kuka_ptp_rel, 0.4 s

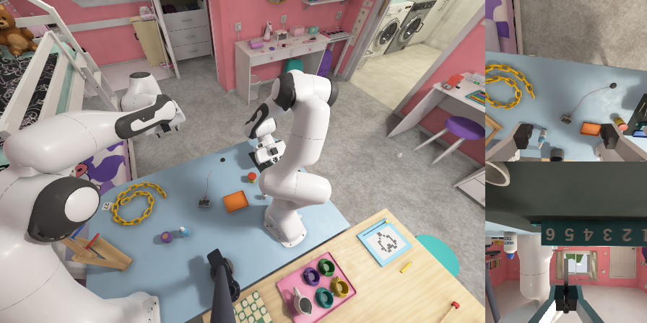R joints -45 30 20 131 -22 91 2, 291 -519 82, -92 13 -36, -13 -99 -1, 4. L joints 32 29 6 82 -3 69 39, 619 -63 302, 0 0 -100, 0 -100 0, 80. Camera -98 -39 904, 50 -32 -81, -54 -84 0

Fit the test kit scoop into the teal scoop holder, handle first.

R: PTP_REL {A1 -0.78, A2 1.43, A3 0.68, A4 -0.48, A5 -0.85, A6 -0.20, A7 0.75}
R: GRIP(0.1)
